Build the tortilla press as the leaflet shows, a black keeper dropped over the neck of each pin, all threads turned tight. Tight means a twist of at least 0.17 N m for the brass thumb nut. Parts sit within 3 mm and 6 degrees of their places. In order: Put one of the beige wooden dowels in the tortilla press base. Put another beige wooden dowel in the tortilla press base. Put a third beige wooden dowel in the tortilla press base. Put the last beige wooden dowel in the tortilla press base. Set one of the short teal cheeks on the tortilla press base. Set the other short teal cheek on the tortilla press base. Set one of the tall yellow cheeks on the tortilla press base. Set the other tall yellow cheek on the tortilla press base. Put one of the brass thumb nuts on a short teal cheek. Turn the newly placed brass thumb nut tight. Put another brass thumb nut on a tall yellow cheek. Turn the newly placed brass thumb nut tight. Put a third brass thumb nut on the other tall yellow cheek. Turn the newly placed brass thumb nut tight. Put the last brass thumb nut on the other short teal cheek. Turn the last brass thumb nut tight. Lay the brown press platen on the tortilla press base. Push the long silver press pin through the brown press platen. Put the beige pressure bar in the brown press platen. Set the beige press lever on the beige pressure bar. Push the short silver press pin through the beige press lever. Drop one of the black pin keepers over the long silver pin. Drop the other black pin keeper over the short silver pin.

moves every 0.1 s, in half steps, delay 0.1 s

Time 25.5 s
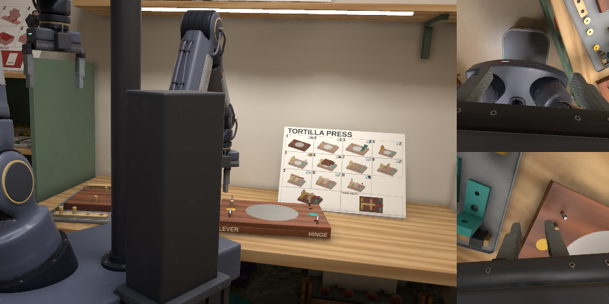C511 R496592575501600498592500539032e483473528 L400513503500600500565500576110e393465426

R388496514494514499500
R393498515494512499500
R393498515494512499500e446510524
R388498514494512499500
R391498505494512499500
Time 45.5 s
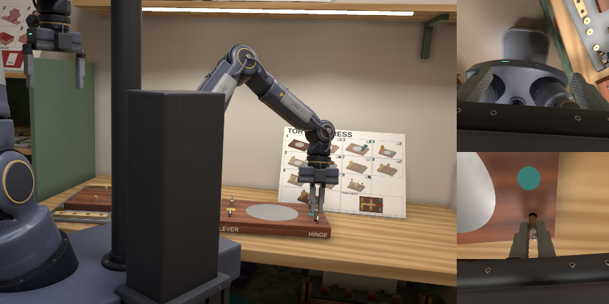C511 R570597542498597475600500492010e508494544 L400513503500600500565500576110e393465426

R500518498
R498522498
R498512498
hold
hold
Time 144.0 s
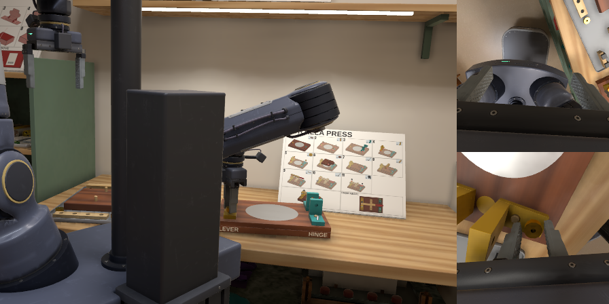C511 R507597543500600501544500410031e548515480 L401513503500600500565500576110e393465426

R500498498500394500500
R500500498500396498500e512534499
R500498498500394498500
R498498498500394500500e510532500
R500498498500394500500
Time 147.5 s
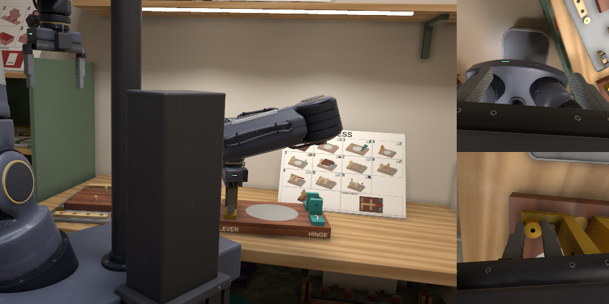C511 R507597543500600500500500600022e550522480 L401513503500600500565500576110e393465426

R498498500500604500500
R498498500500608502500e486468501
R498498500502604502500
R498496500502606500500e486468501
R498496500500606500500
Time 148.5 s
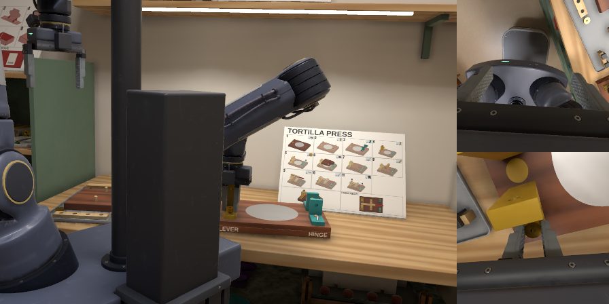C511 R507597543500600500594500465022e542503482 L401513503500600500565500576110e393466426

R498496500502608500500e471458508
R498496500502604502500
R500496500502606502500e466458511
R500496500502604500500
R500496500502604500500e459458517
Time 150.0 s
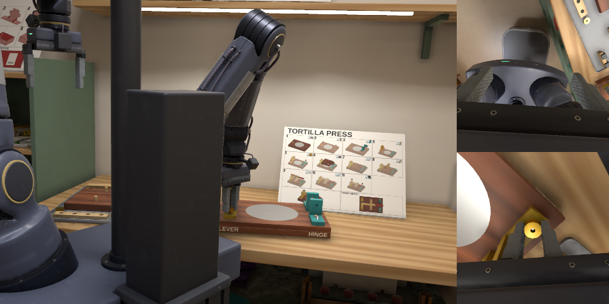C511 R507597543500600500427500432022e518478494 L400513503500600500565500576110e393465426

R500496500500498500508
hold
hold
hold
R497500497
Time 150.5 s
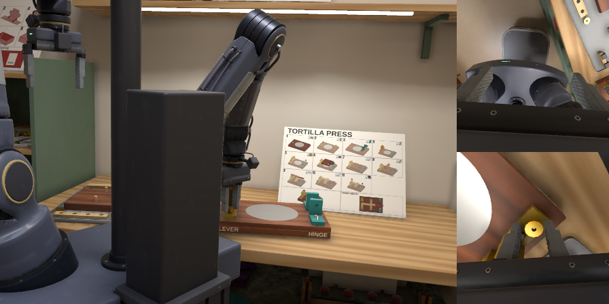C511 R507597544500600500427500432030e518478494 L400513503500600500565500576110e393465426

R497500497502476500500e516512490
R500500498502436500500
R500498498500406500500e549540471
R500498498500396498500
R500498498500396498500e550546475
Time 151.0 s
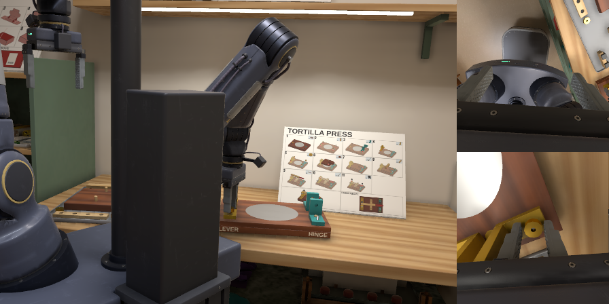C511 R507597544500600501470501405030e524483490 L400513503500600500565500576110e393465426

R500500498500398500500
R500500498500394500500e543548481
R500498498500396498500
R498498498500396498500e534544487
R498498498500394498500
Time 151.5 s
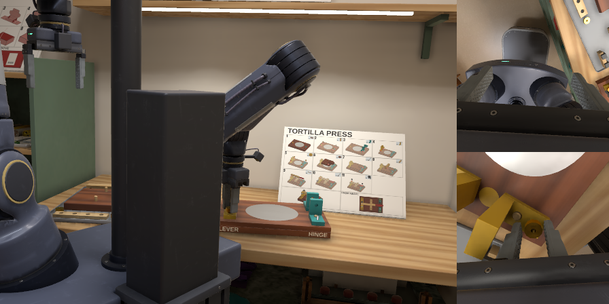C511 R507597544500600501561500421030e536495484 L401513503500600500565500576110e393465426

R500500498500398500500e529544490
R500498498500394500500
R500498498500396498500e523540493
R498498498500396498500
R498500498500396500500e522540495
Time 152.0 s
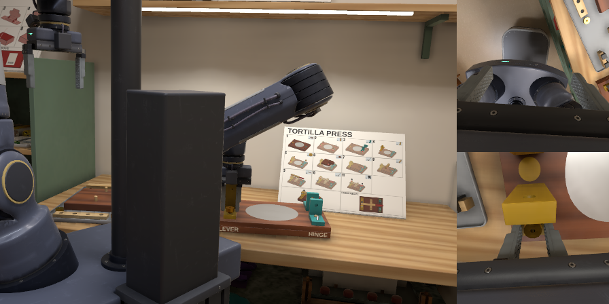C511 R507597544500600501600500505030e543506481 L401513503500600500565500576110e393465426

R500498498500394500500
R500498498500394498500e518538496
R500500498500394498500
R498500498500394500500e514534497
R498498498500394500500
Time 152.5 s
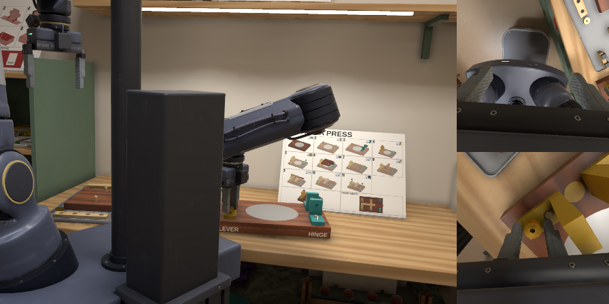C511 R507597543500600500552500585030e548516480 L401513503500600500565500576110e393466426

R500498498500396498500e512532499
R500498498502394498500
R498498498500396500500e512532498
R498498498500396500500
R500500498500394500500e508530500
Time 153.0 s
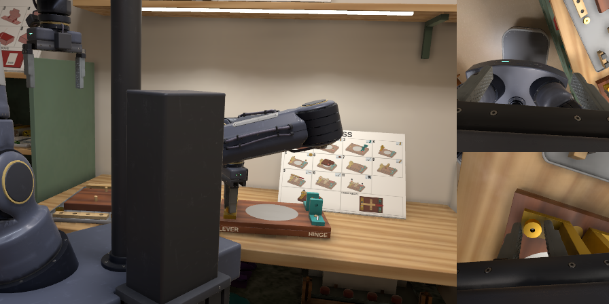C511 R507597544500600500459500591030e551525480 L401513503500600500565500576110e393466426

R500500498500394498500
R498498498500418498500e507522503
R498498498502458500500
hold
R500498498500500500500
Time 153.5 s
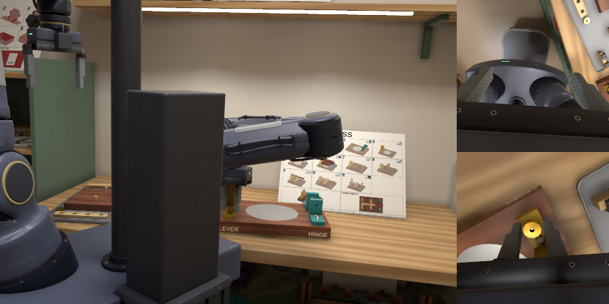C511 R507597544500600501411500546030e553531480 L401513503500600500565500576110e393466426

R500500498500500500470
hold
hold
hold
hold
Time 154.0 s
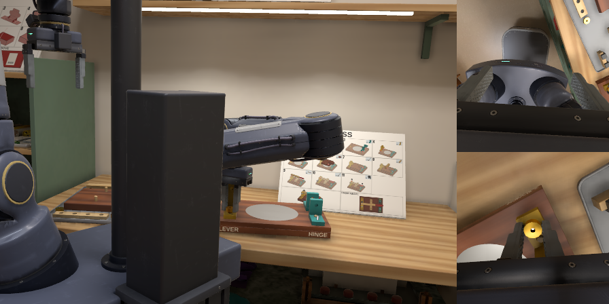C511 R507597543500600501411500546024e553531480 L401513503500600500565500576110e393466426

hold
R498498498500524500500
R498498498500566500500
R498498498500594500500e495476503
R498498498500604500500
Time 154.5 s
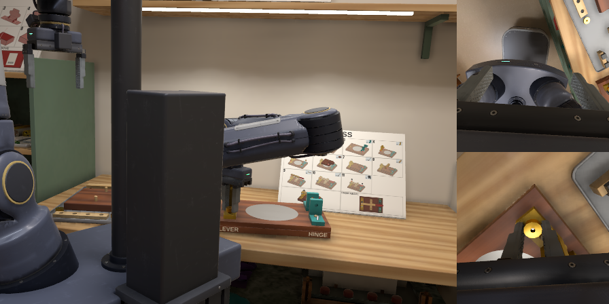C511 R507597543500600501429500571024e552529480 L401513503500600500565500576110e393466426

R498498498500606502500e492472500
R498498498500606502500
R498498498500606502500e490472500
R498498498500606500500
R498498500500606500500e491470504
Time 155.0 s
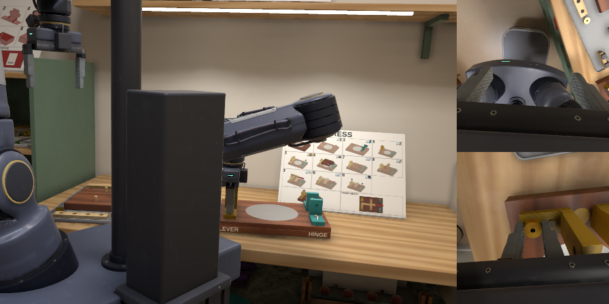C511 R507597543500600500519499598024e550521480 L401513503500600500565500576110e393465426

R498496500500604502500
R498496500500604502500e488470501
R498496500500604500500
R498496500500606500500e486466503
R498496500502606500500
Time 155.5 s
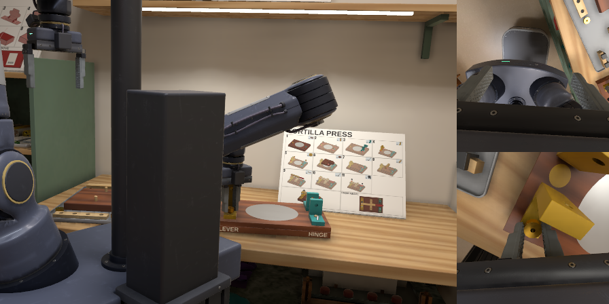C511 R507597543500600500592500540024e546512481 L401513503500600500565500576110e393465426

R498496500502604500500e480464504
R498496500500604502500
R498496500502604502500e475462507
R498496500502604500500
R498496500500606500500e473460510
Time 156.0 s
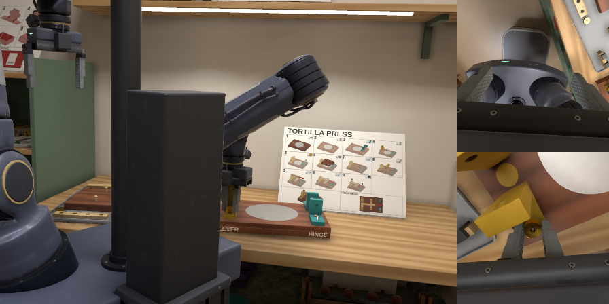C511 R507597543500600500585500448024e541502483 L401513503500600500565500576110e393465426

R500496500500606500500
R500496500502606500500e468458511
R500496500502604500500
R500496500502604500500e461456517
R500496500502606500500
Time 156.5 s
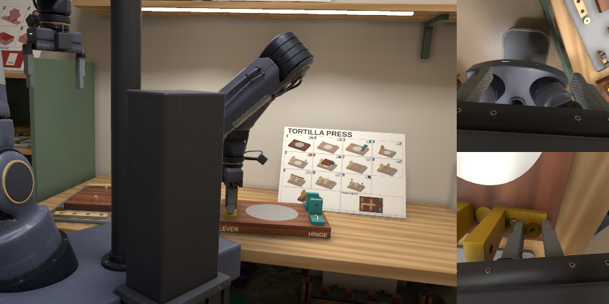C511 R507597543500600500504500400024e532491487 L401513503500600500565500576110e393465426

R500496500502604500500e453458520
R500496500502604500500
R500496500502582500500
R500496500500540500500
hold
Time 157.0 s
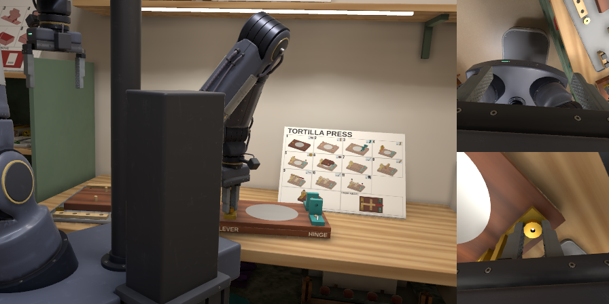C511 R507597543500600500428500431024e520480493 L400513503500600500565500576110e393465426

hold
hold
R500496500502500500510
R500496500502500500507
hold
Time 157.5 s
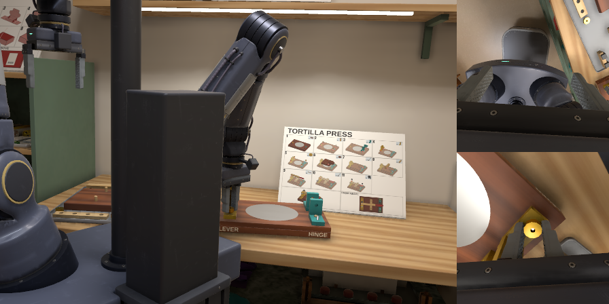C511 R507597543500600501426500432024e519479493 L400513503500600500565500576110e393465426

R500496498500498500500
hold
hold
R498500498500476500500e517512494
R498500498500434500500
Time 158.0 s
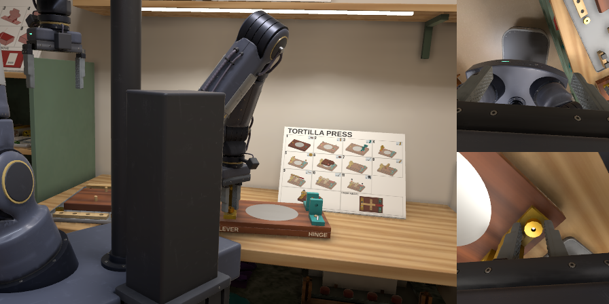C511 R507597544500600501428500431031e519479493 L400513503500600500565500576110e393465426

R499500496500406498500e549540473
R499500496500398498500
R500498498500394500500
R500498500500394500500e544546478
R500498498500394500500
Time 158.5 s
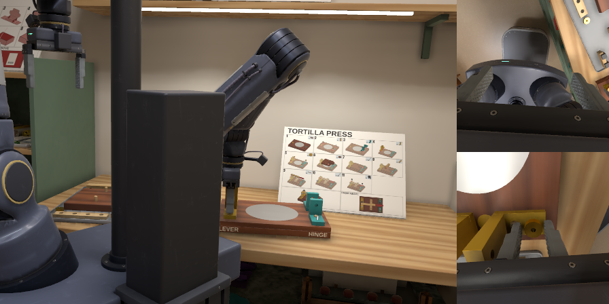C511 R507597544500600501506501400031e530489487 L400513503500600500565500576110e393466426

R500500498500394498500e537546484
R500498498500396498500
R498498498500394500500e530544489
R498498498500396500500
R500500498500396498500e527542492
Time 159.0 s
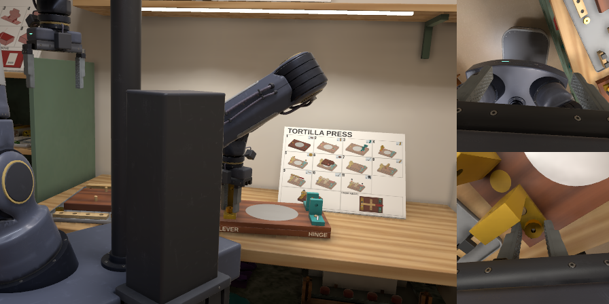C511 R507597544500600501586501449031e540501483 L400513503500600500565500576110e393466426

R500500498500394498500
R498498498500394500500e521540493
R500498498500394500500
R500498498500394498500e518536496
R500500498500394498500
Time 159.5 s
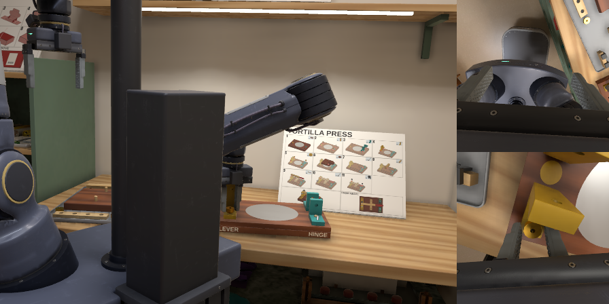C511 R507597544500600500590500543031e546511481 L401513503500600500565500576110e393465426

R498500498500396500500e516536497
R498498498500394500500
R500498498502396498500e512532498
R500498498502396498500
R498498498500396500500e510532500
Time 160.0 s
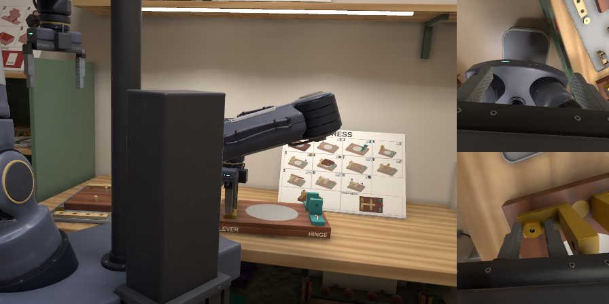C511 R507597544500600501515499599031e550520480 L401513503500600500565500576110e393465426

R498498498500396500500
R500500498500394498500e509530502
R500500498500396498500
R498498498500394500500e506528501
R500498498500418500500
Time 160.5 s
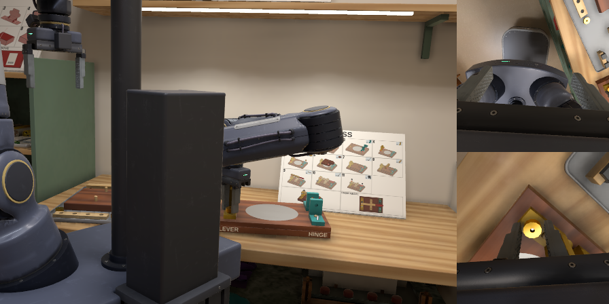C511 R507597544500600500427500568031e552528480 L401513503500600500565500576110e393465426

R500498498500462500500
R500498498500490500500
hold
R498500498500500500469
hold
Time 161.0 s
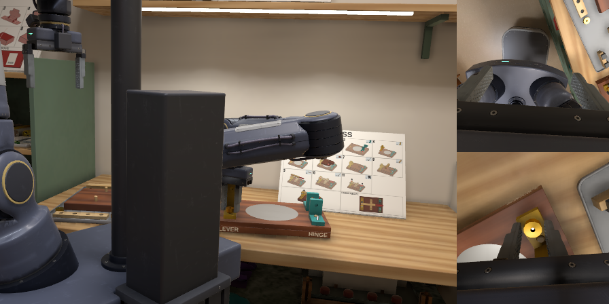C511 R507597543500600500411500546031e552531480 L401513503500600500565500576110e393466426

hold
hold
hold
hold
R498498498502524500500
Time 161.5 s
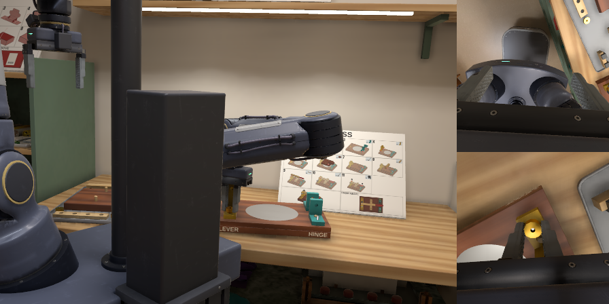C511 R507597543500600500411500546022e552531480 L401513503500600500565500576110e393466426

R498498498502564500500e497488497
R498498498500594500500
R498498498500602500500e495478503
R498498498500606500500
R498498498500606502500
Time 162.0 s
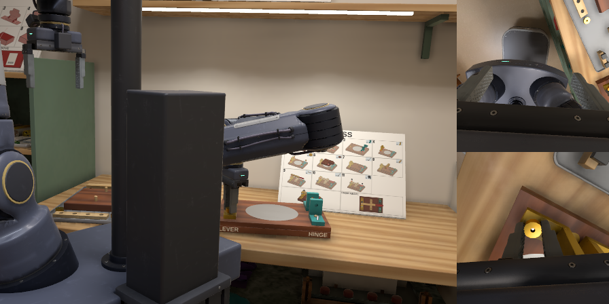C511 R507597543501600500461500592022e552526480 L401513503500600500565500576110e393466426

R498498498500606502500e490470500
R498498498500604500500
R498496500500606500500e491472504
R498496500500604502500
R498496500500606502500e488470501
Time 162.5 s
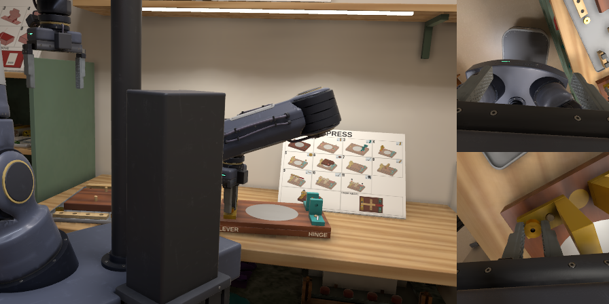C511 R507597543500600500554500584022e549518480 L401513503500600500565500576110e393465426

R498496500500606500500
R498496500500606500500e485466505
R498496500502604500500
R498496500502606500500e482466504
R498496500502606500500
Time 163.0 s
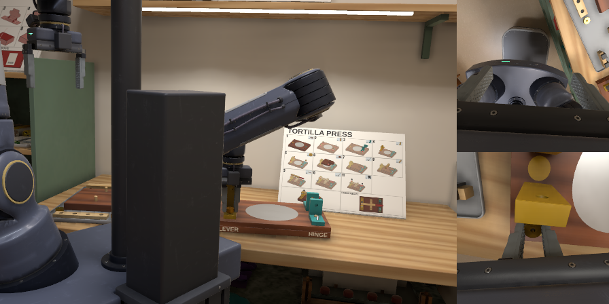C511 R507597543500600500600500502022e545509481 L401513503500600500565500576110e393465426

R498496500502604500500
R498496500502602502500e475462505
R498496500502606502500
R500496500502608500500e471462510
R500496500500606500500
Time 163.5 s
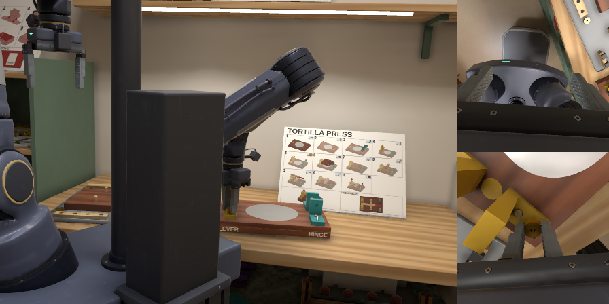C511 R507597543500600500558500419022e538498484 L401513503500600500565500576110e393465426

R500496500500604500500e466458513
R500496500502604500500
R500496500502604500500e459456517
R500496500502604500500
R500496500502606500500e450456523
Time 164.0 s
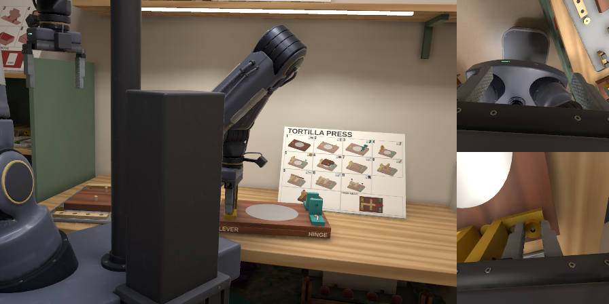C511 R507597543500600500466500406022e529487489 L400513503500600500565500576110e393465426

R500496500502582500500
R500496500500540500500
hold
hold
R500496498502498500510
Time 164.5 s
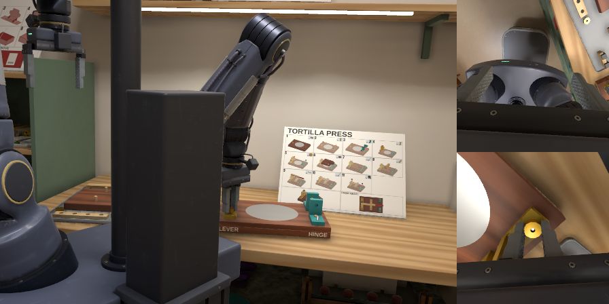C511 R507597543500600500426500432022e521480493 L400513503500600500565500576110e393466426

R500496498502498500508
hold
hold
hold
R500498498
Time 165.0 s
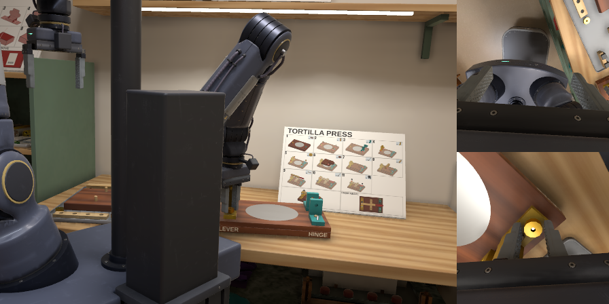C511 R507597544500600501427501432030e521480492 L400513503500600500565500576110e393465426

hold
hold
R500500498500494500500
R500500498500458500500e525518491
R498500498500418500500e544536478
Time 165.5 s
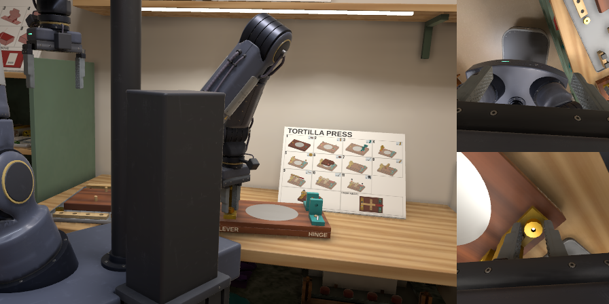C511 R507597544500600501430501428030e521480492 L400513503500600500565500576110e393465426

R500498498500396498500
R499498496500394498500e546546476
R497498497500394500500
R500500498500394500500e541548481
R500498498500396498500
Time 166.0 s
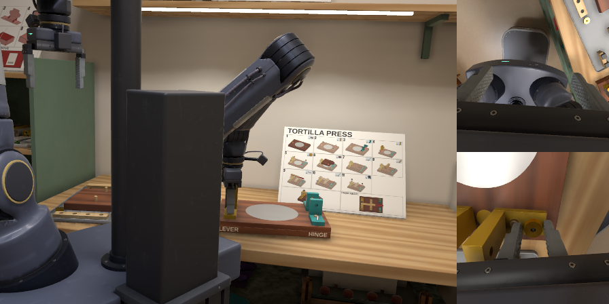C511 R507597543500600501517501401030e533491486 L400513503500600500565500576110e393465426

R500498498500396498500e532546489
R498498498500394498500
R500500498500396500500e527542490
R500498498500396500500e525542491
R500498498500394498500
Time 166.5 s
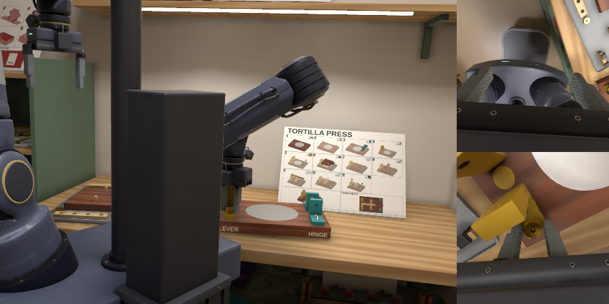C511 R507597543500600501591500458030e541503482 L400513503500600500565500576110e393465426

R498498498500394498500e522538497
R498500498500396498500
R498500500500394500500e518540498
R500498498500394500500
R500498498500396500500e513536495
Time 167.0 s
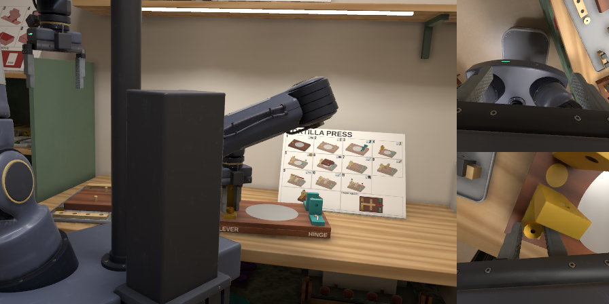C511 R507597544500600501586500551030e547513481 L401513503500600500565500576110e393465426

R500498498500394498500
R498498498500396498500e514530499
R498498498500396498500
R500500498500396500500e510532500
R500500498500394500500
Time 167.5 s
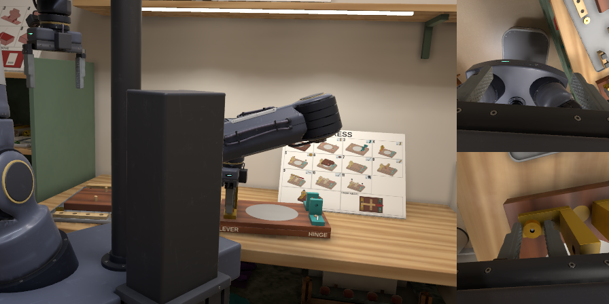C511 R507597544500600500506500600030e550521480 L401513503500600500565500576110e393465426

R500498498502394500500e507532496
R498498498502394500500
R498498498500394498500e510530500
R500498498500404498500
R500500498500438500500
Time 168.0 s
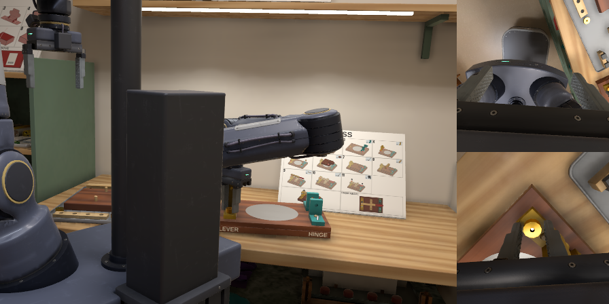C511 R507597544500600501421500561030e552529480 L401513503500600500565500576110e393465426

R500500498500478500500
hold
R498498498500500500470
hold
hold
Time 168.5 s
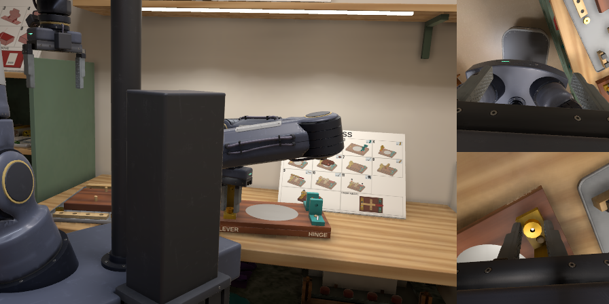C511 R507597544500600500411500546030e553531480 L401513503500600500565500576110e393465426

hold
hold
hold
R498498498500508500500
R498498498500544500500e500492498
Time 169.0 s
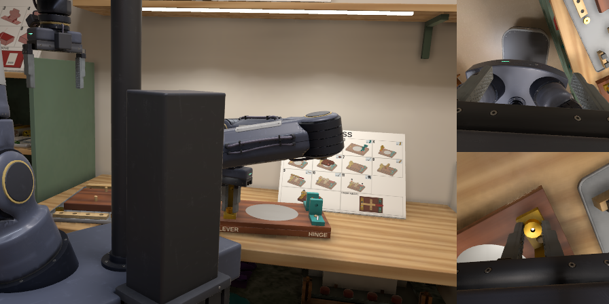C511 R507597543500600500411500546024e553531480 L401513503500600500565500576110e393465426

R498498498500582500500
R498498498500600500500e494476501
R498498498500606500500
R498498498500606500500e494474499
R498498498502604500500
